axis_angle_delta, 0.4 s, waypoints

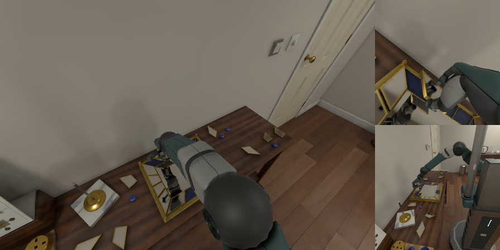R 106 669 865, -1 -4 -100, 10 99 -5, 27, tips 15 17 124, 15 73 125, 7 45 63. Base. Head 57 46. Camera -17 241 1514, 38 59 -72, 84 -54 0

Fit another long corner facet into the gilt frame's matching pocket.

position: -4.1 1.1 -0.7; rotation: -0.05 -0.23 0.97 5.6; gripper: 1.1; thumb: 0.1 1.1 -0.2; index: 0.1 -1.0 -0.2; middle: 0.0 0.0 0.0
base: 0.0 0.0 0.0
head: -0.1 0.0
